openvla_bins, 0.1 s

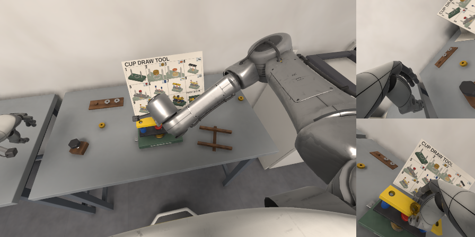R -93 6 701, -3 60 80, -18 -79 59, 33, tips 15 26 134, 26 76 136, 7 76 135, -11 47 60. L -584 51 600, -24 33 91, 6 94 -32, 44, tips 14 -21 134, 25 -80 135, 7 -81 135, -11 -44 71. Base. Camera 1555, 0 -60 -80

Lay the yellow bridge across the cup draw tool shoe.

128 130 132 128 128 128 45 128 128 128 128 128 128 128 128 128 128 128 128 128 128 128 128 128 128 107 128 128 128 128 128 128 128 128 128 128 128 128 128 128 128
